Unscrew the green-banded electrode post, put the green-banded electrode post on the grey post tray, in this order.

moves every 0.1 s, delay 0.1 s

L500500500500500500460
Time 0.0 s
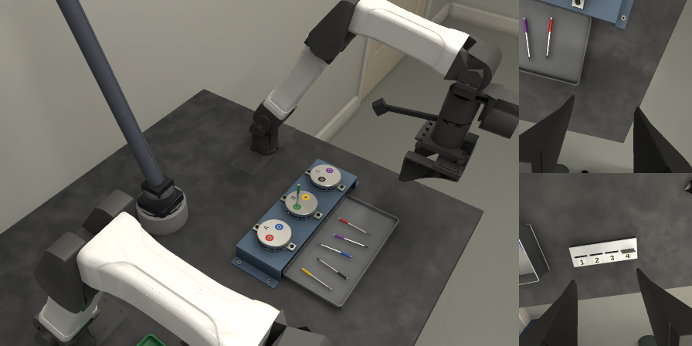C544 R495670305499600502553499585075 L572672430499600499552501585075

L496497499500507500460
L491492498500517500472
L482486495500531500500
L471480493499545499500
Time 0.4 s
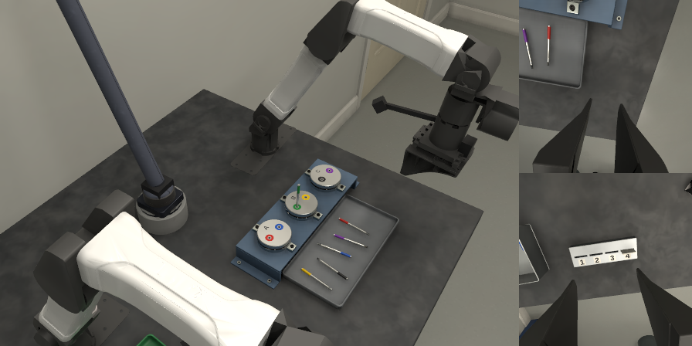C544 R495670305499600502553499585075 L571671429498600499564502577034

L463478492499554499500
L461480493499557499500
L461485493500557499500
L459489493501558499500
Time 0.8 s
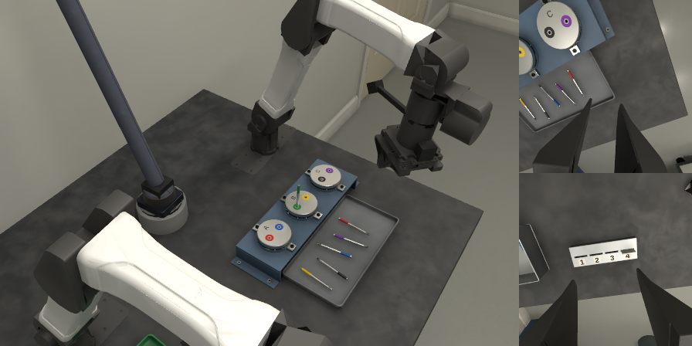C544 R495670305499600502553499585075 L558664424499600499599502516034

L459492493501557499500
L460493494500557499500
L460494494500557499500
L461495493500557498500
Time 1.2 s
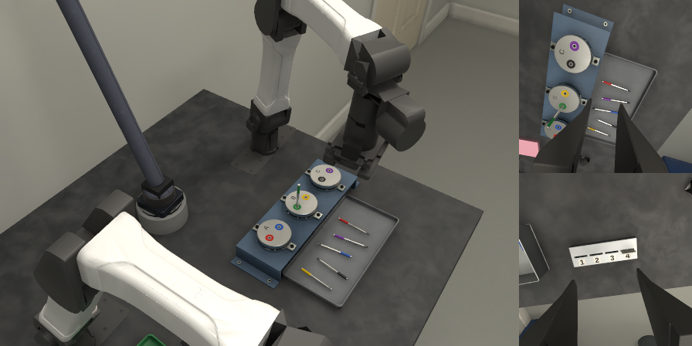C544 R495670305499600502553499585075 L541661420498600500582501443034

L462497493500557498500
L461498493500557498500
L465499494500552498500
L470500495500545498500
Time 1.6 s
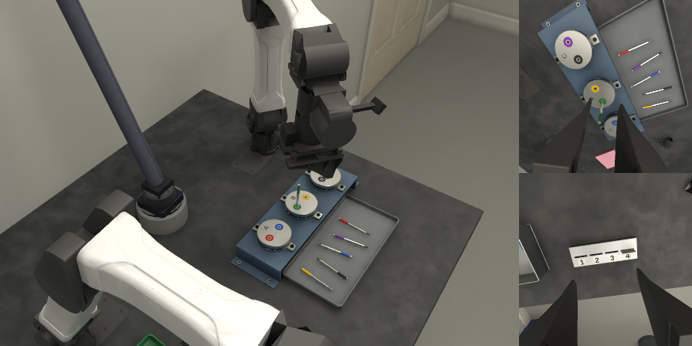C544 R495670305499600502553499585075 L526660416499600500520500402034

L477500496500535499500
L484499498500526499500
L490499499500517499500
hold
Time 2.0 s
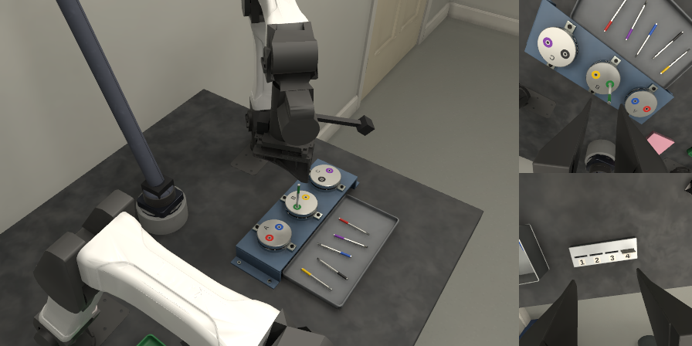C544 R495670305499600502553499585075 L517661413499600499477499403034

hold
hold
L498505502499501498492
L495512500498501498500
L495518499497501498500
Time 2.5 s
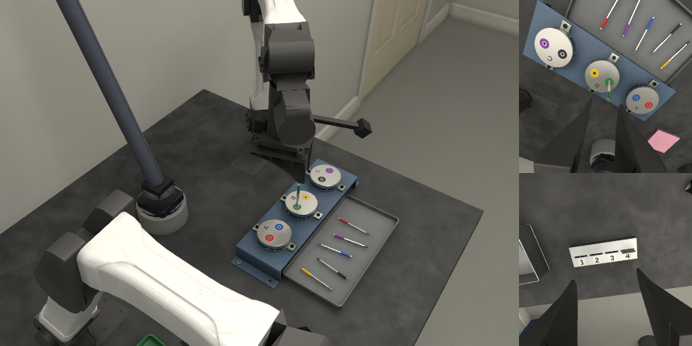C544 R495670305499600502553499585075 L516661413499600499473499404026

L498519499496500498496
L499517499496500498500
L500513500
L501508500
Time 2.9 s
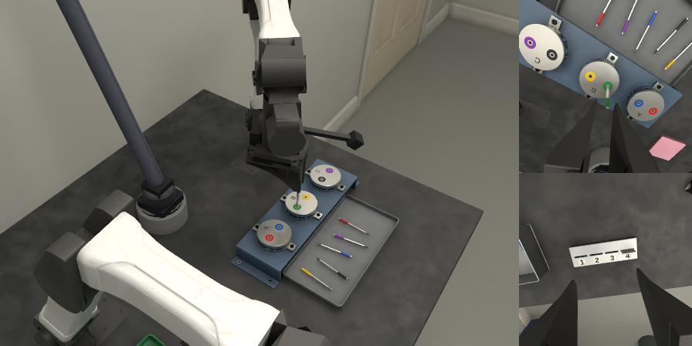C544 R495670305499600502553499585075 L515668412500600496473496404022

hold
hold
hold
L501498499499500499478
L501497499499496499500
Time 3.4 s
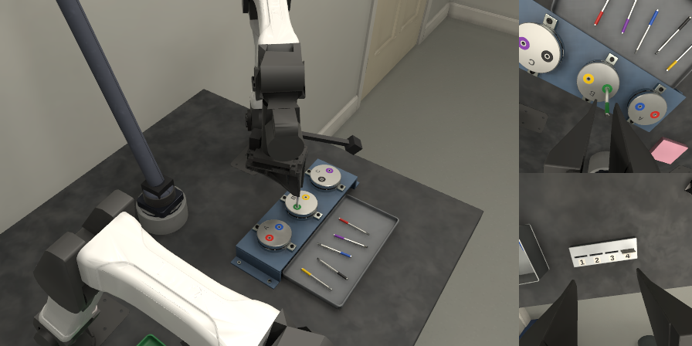C544 R495670305499600502553499585075 L514671412500600495472496404022

L502497498499476500500
L502497499499455501500
L502496500499442502500
L502496501499438502500
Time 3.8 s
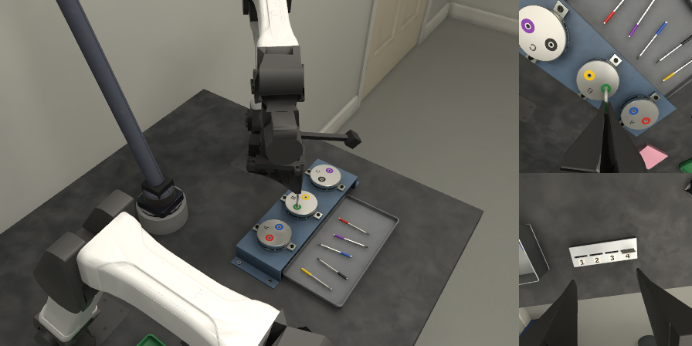C544 R495670305499600502553499585075 L514671412500600494501494400004

L501496500500437502500
L501495500500438502500
L501495500500438503500
L501494500499437503500
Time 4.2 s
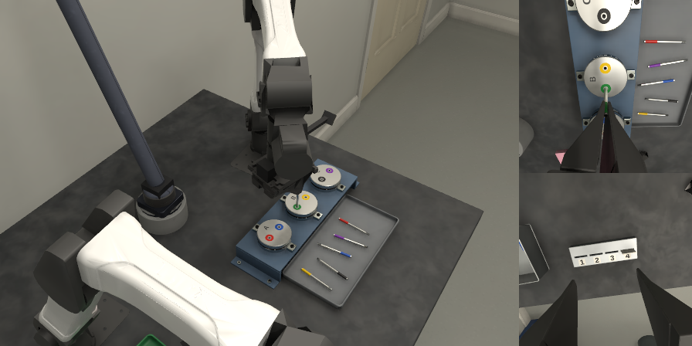C544 R495670305499600502553499585075 L515671412501600494574496433004

L500494500499438503500
L500493500499438503500
L499493500499438503500
L499493500499437503500
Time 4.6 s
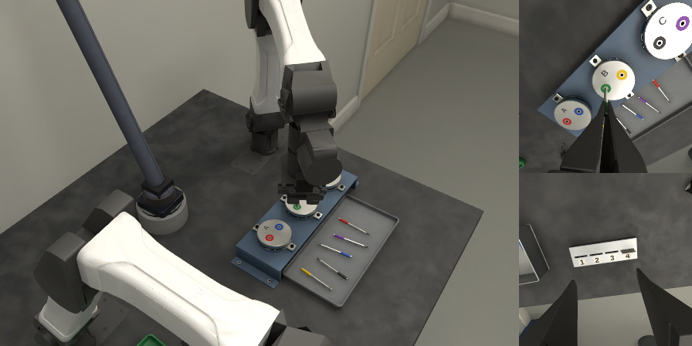C544 R495670305499600502553499585075 L515671412501600494600499510004

L498493500499438504500
L497493500498437505500
L497493500497438504500
L497493500497437504500
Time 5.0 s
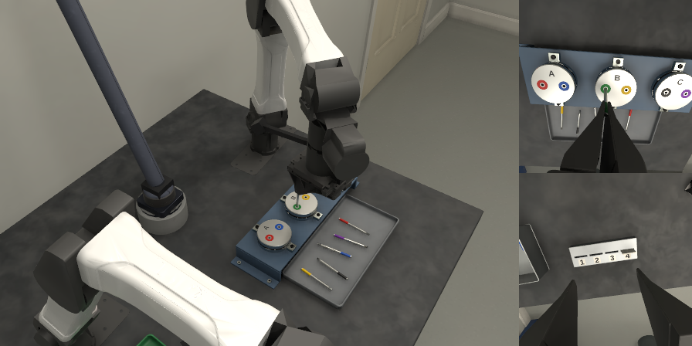C544 R495670305499600502553499585075 L516671412502600496559502580004

L496493500497438505500
L496493499496438505500
L496493498496438504500
L496494498496441505500
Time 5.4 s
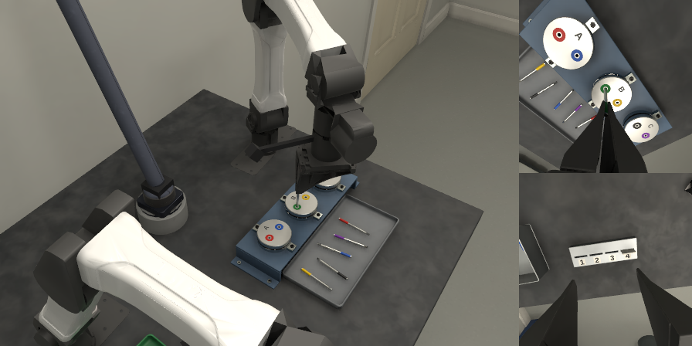C544 R495670305499600502553499585075 L516671412503600496480504598004

L496494498497461504500
hold
hold
L496495499497499501500
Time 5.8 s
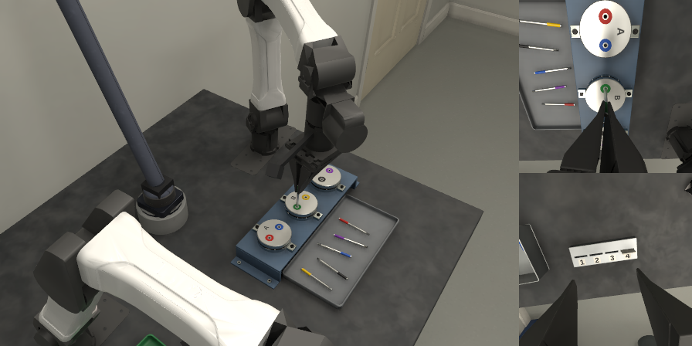C544 R495670305499600502553499585075 L516671412502600497431504573004

hold
hold
L496495498498499502522
L496494498498503501500
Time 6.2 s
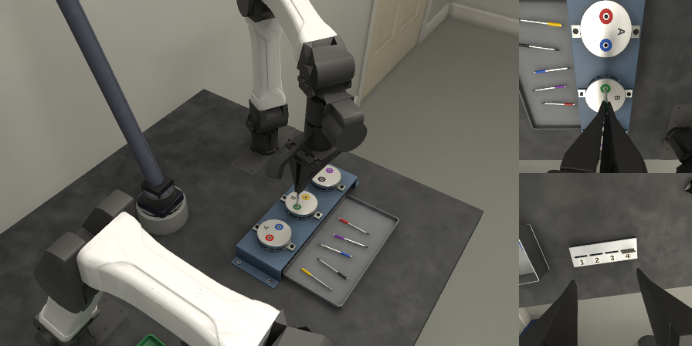C544 R495670305499600502553499585075 L516671412503600496431505572004

L496494498498523500500
L497494498499545499500
L497496498500558498500
L498498499501560498500
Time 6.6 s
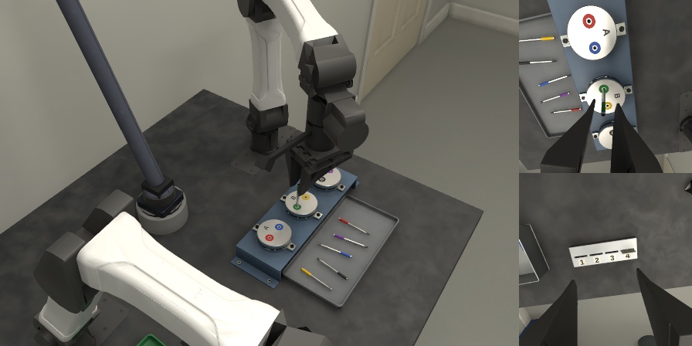C544 R495670305499600502553499585075 L515670412503600495455506589026

L498499500501561498500
L497499499501562498500
L497499499501562498500
L498499498501561498500
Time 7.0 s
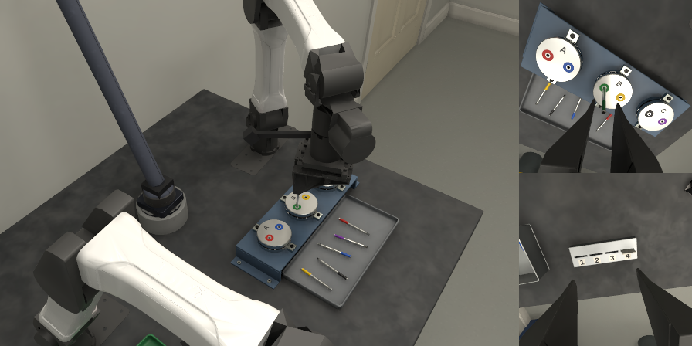C544 R495670305499600502553499585075 L515670413503600494535504593026

L499499498501562498500
L498499499502561497500
L498499500502562497500
L498500500502561497500
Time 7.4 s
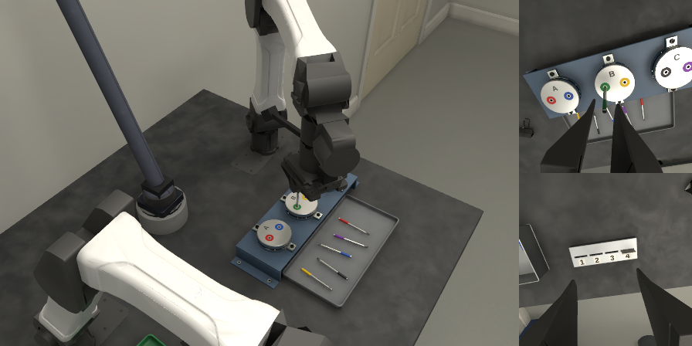C544 R495670305499600502553499585075 L515669412502600494593500537026

L500500500501561497500
L499500502502561497500
L499500504502561496500
L499499503501562496500
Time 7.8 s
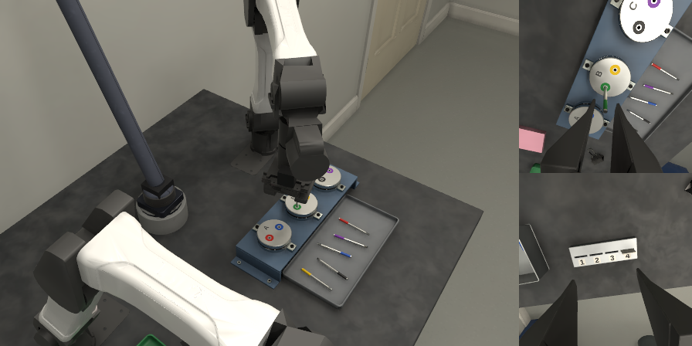C544 R495670305499600502553499585075 L515670412501600494590496456026

L500499503500562496500
L501499502500563496496
L500499501500562496500
L500499500500558496500
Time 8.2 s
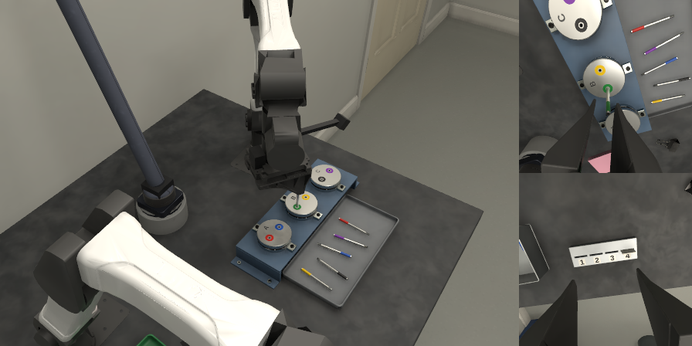C544 R495670305499600502553499585075 L514670413501600495527495404022

L500500501500539497500
hold
hold
hold
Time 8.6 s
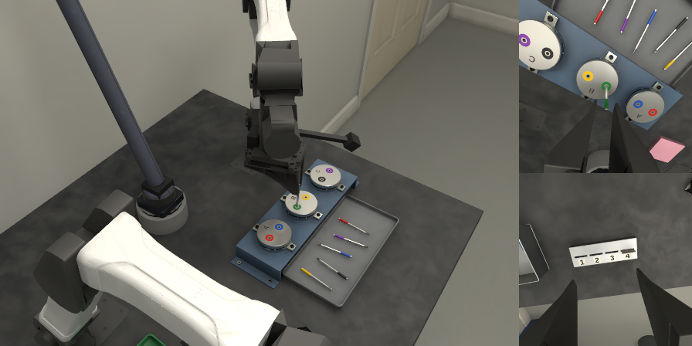C544 R495670305499600502553499585075 L514669412501600494473495404022

L502500502500501499484
L503499502500497500500
L503499501500478501500
L503500501500455502500
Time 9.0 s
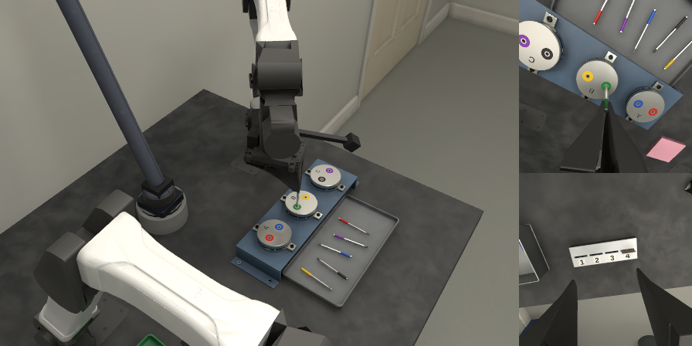C544 R495670305499600502553499585075 L514669412501600494474495404004

L503500501500440502500
L503499502500437503500
L504499503501438503500
L504499503501438503500
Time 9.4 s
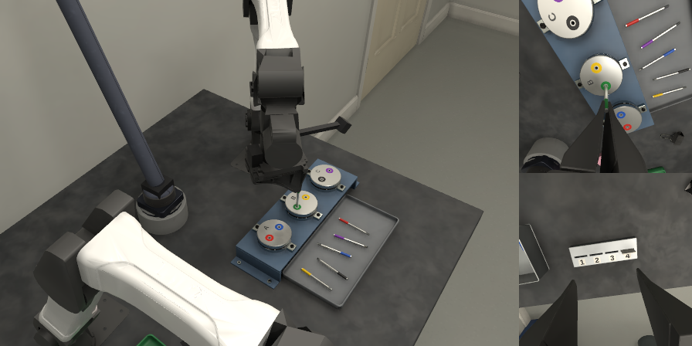C544 R495670305499600502553499585075 L514670412500600493541493409004

L503499503501437503497
L503499503502437503500
L502499504502437503500
L502499503502437503507
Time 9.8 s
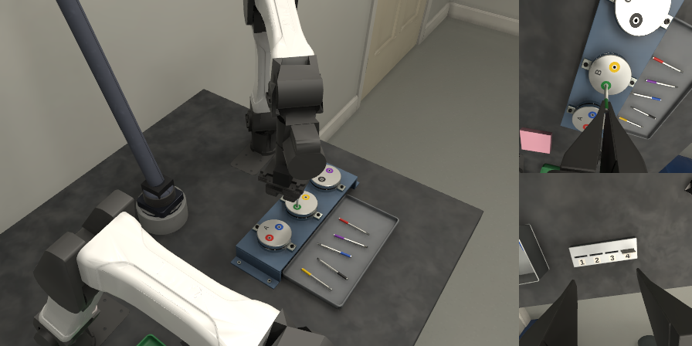C544 R495670305499600502553499585075 L515670412501600492595497469004

L501499504501438504500
L500499503501438505500
L499499503501438505500
L498499503501438505500
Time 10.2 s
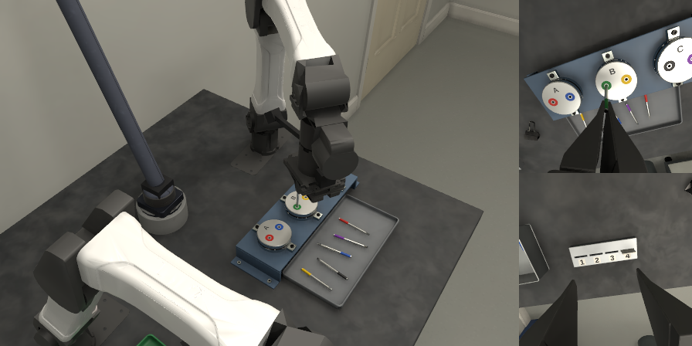C544 R495670305499600502553499585075 L516670411502600493587502550004

L497499503500438505500
L497499502499437504500
L497500501499438504500
L497501501498439505500
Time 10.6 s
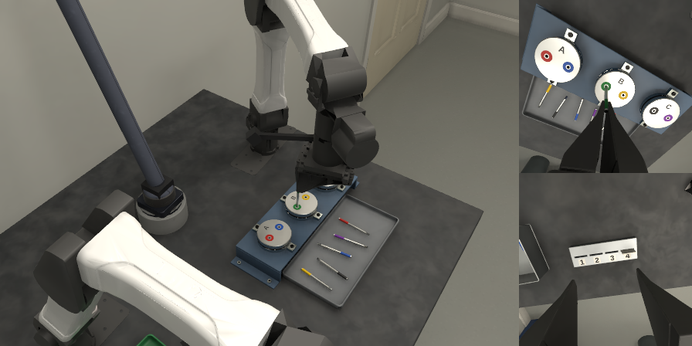C544 R495670305499600502553499585075 L516670412503600495520505598004

L497501500498439505500
L497502499498443505522
L497502498498462504500
L497502498498487503500
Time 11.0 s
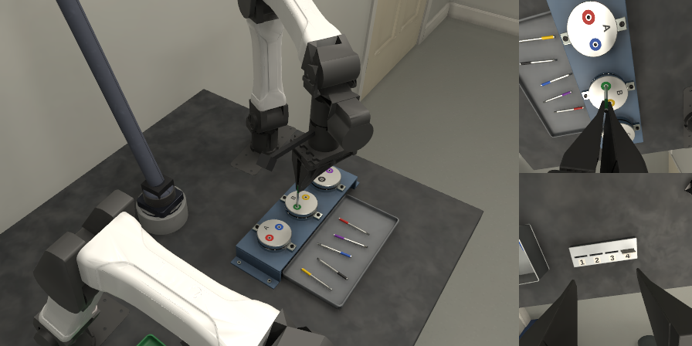C544 R495670305499600502553499585075 L516670413503600495442505581006

L497499497499519500500
L497499497499544499500
L499498496499558498500
L500497496499561498500
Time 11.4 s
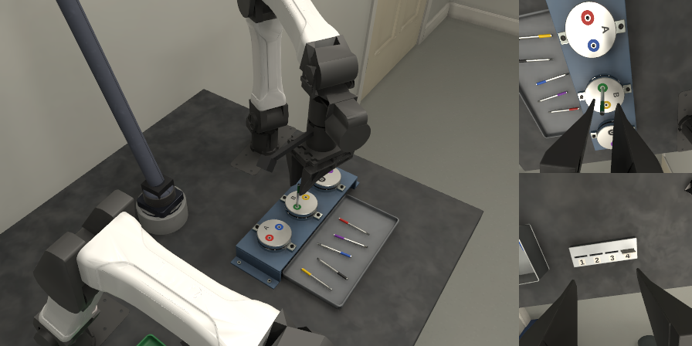C544 R495670305499600502553499585075 L515671413502600496454504589026

L501497496499561497500
L499498496500562497500
L498499497500561497500
L499499497501562497500
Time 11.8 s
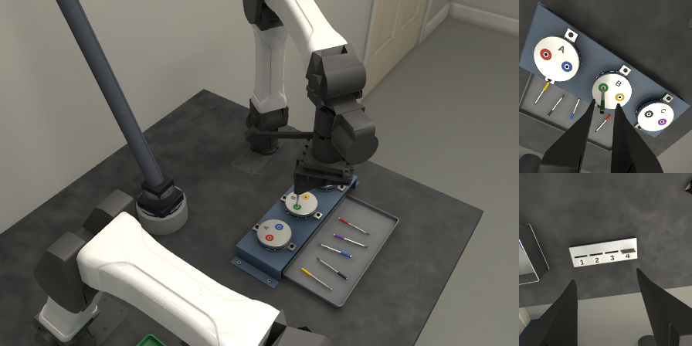C544 R495670305499600502553499585075 L516670413502600495535504594026

L499499498501562497500
L499499498501561497500
L500499499501562497500
L500499499501562496500
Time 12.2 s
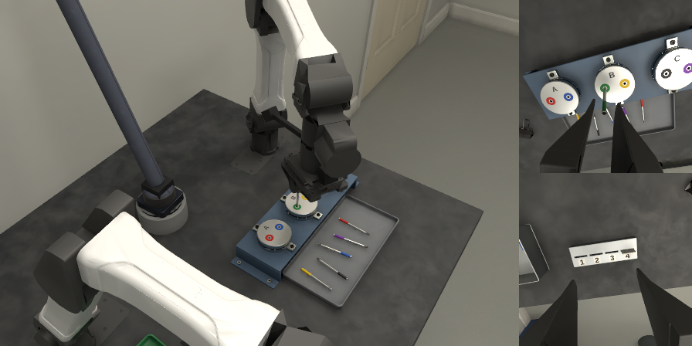C544 R495670305499600502553499585075 L515670413501600494593501537026

L500499499501562496500
L500500501501562496500
L500499503501562496500
L500498503501562496500
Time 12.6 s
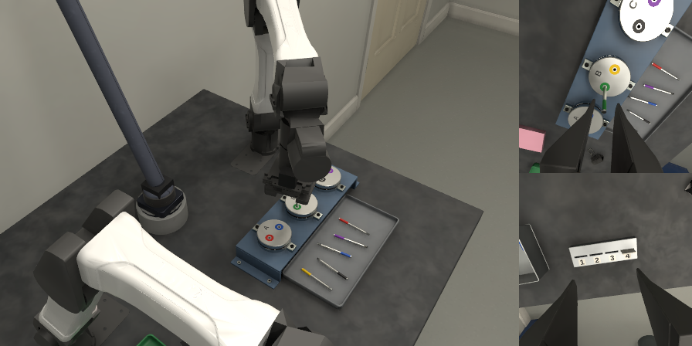C544 R495670305499600502553499585075 L515670412501600494590497456026

L500498502500561496500
L500499502500561496492
L500499502500561495500
L500499502500559495500
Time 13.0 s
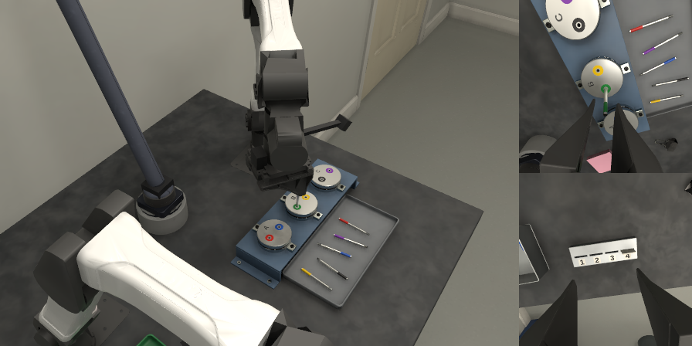C544 R495670305499600502553499585075 L515670412500600494528495404024

L500499502500539497500
L501499502500517498500
hold
L501500503501501499500
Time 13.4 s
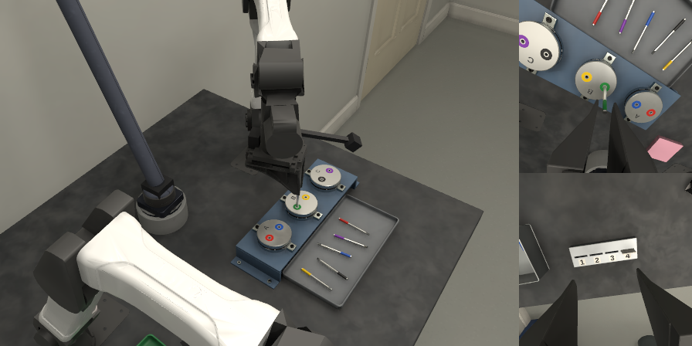C544 R495670305499600502553499585075 L514669412501600494473494404018

hold
L502500503
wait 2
L502500503501500499488
hold
L502499503
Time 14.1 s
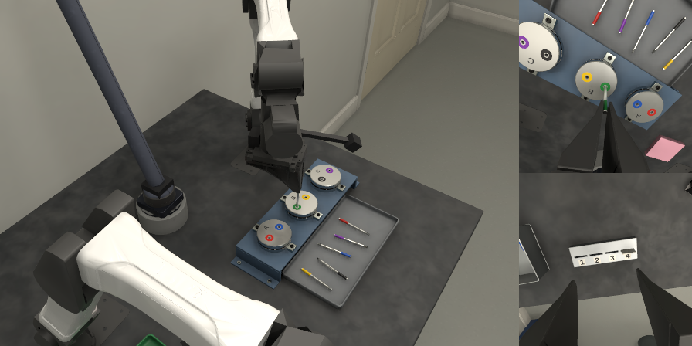C544 R495670305499600502553499585075 L514669412501600494473495404004

L502499502500501499497
hold
hold
L502500502500488500507
L503500502500466501500
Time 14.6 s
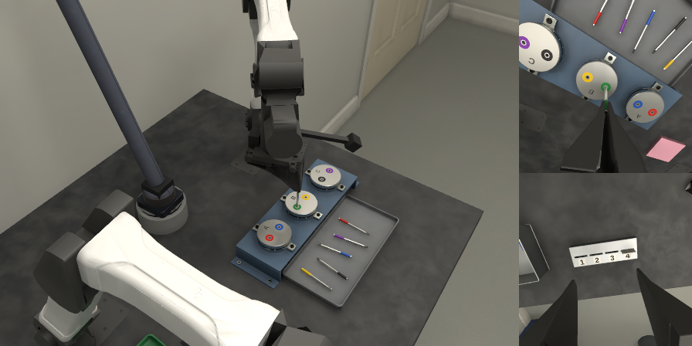C544 R495670305499600502553499585075 L514669412501600494473495404004

L503500502500447502500
L503500502501439503500
L503499503501438503500
L503499503501438503500
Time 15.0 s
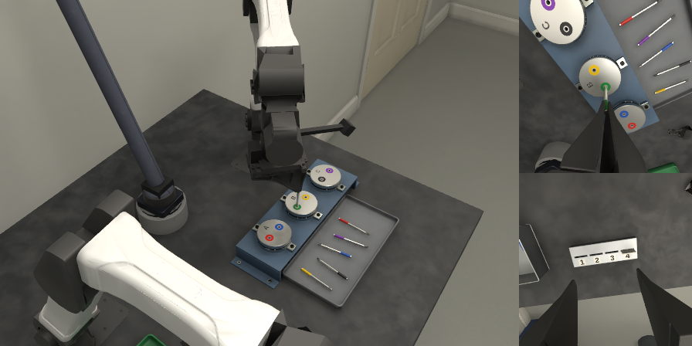C544 R495670305499600502553499585075 L514670412500600493531493405004

L503499502501436503500
L502499502501436503500
L502499502501437503500
L501499502501438503500
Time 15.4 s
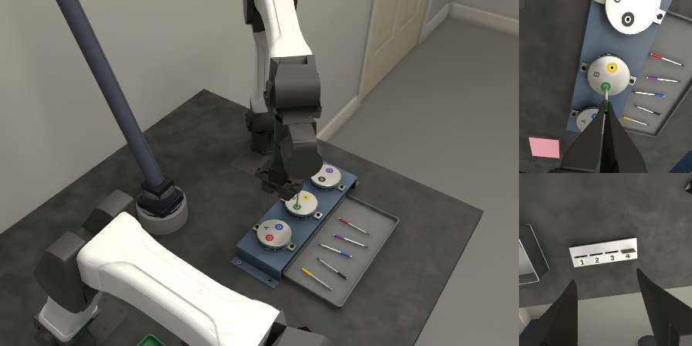C544 R495670305499600502553499585075 L515670412501600493591496459004

L501499503501438504500
L500499502501438504500
L500499502501438505500
L499499502501439505500
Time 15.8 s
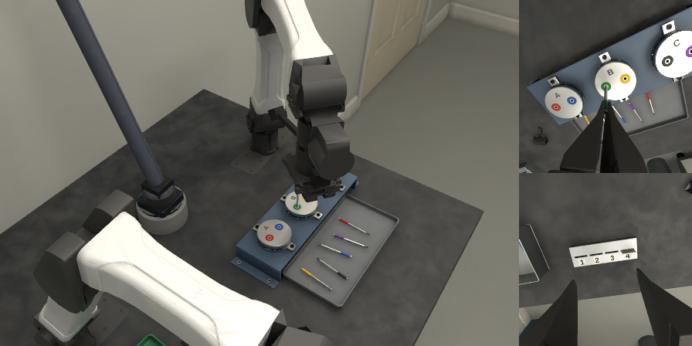C544 R495670305499600502553499585075 L515670412502600493591501542004

L499499502500438505500
L498499502499438504500
L498500501499438504500
L498500501498438505500
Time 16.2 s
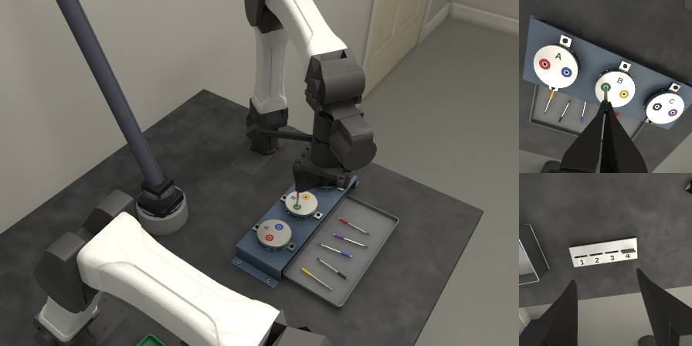C544 R495670305499600502553499585075 L516670412503600495531504595004

L498501500498439505500
L497501500498439505500
L497502500498451504522
L498502499499473503500
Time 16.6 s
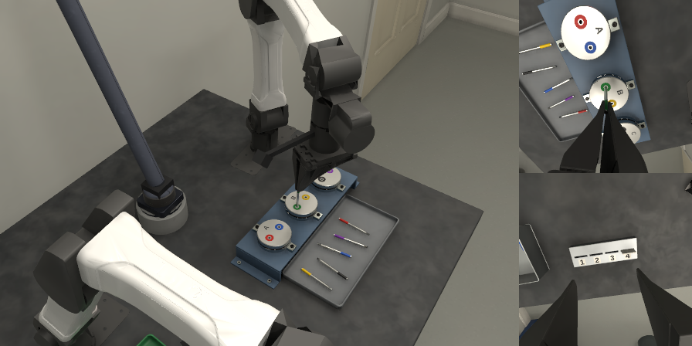C544 R495670305499600502553499585075 L516670412503600495450506586004

L498502499500503501500
L498501499500533499500
L498499498500552498500
L499497495499559498500
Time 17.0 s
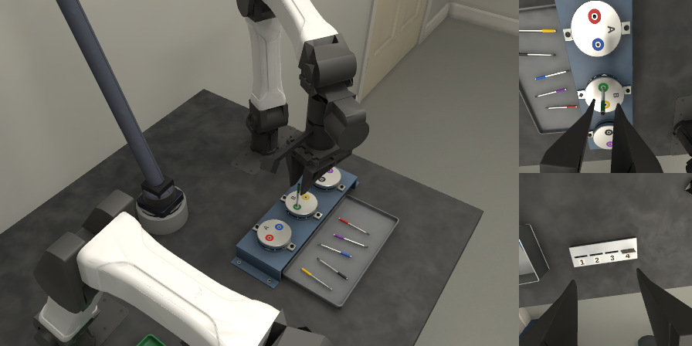C544 R495670305499600502553499585075 L516671413502600496446505584026

L500497495499560498500
L500498496500561497500
L499498496500562497500
L499498497500561497500
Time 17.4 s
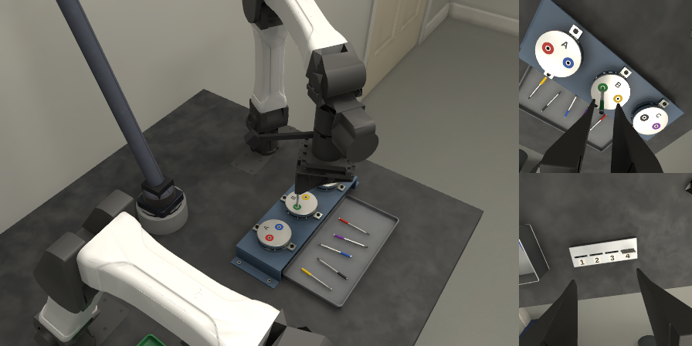C544 R495670305499600502553499585075 L515670413502600495525504597026

L500499498501562497500
L499499498501561497500
L499499498501562497500
L500499499501562497500
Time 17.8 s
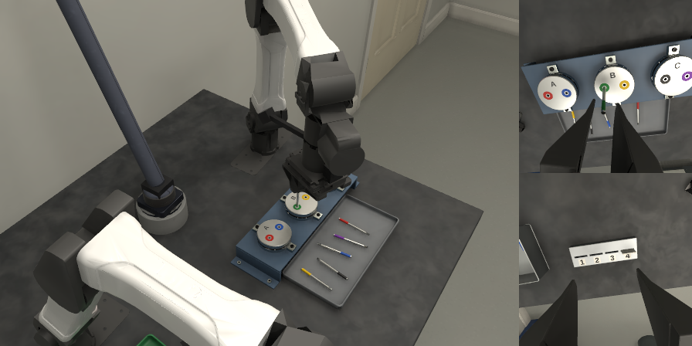C544 R495670305499600502553499585075 L515670413502600494588501547026

L500499500501563496500
L500499500501561496500
L499499502502561496500
L500499503501561496500
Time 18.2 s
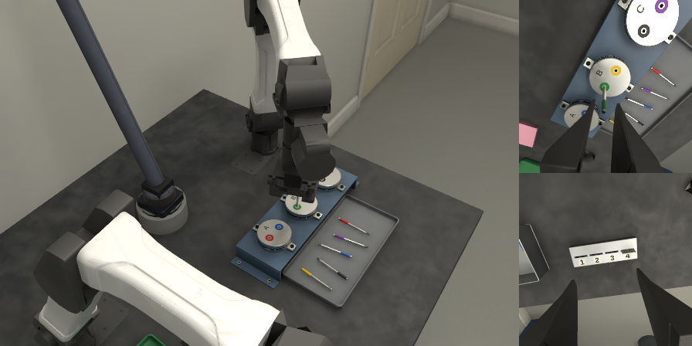C544 R495670305499600502553499585075 L515670412501600494594497465026

L500498503501561496500
L500498503500562496500
L500498502500562496492
L501499503500562495500
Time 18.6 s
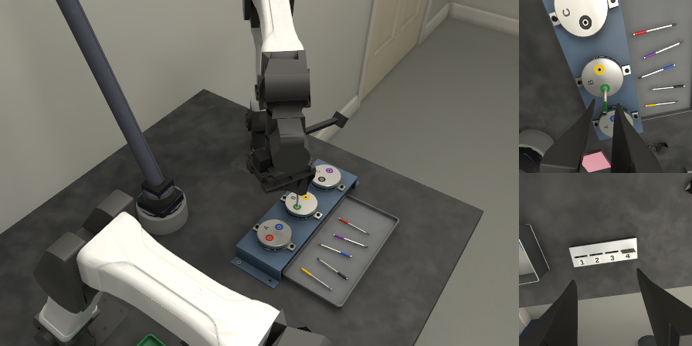C544 R495670305499600502553499585075 L515669412500600494538495408026

L500499502501550496500
L500499502501527498500
hold
L501500503500502499500
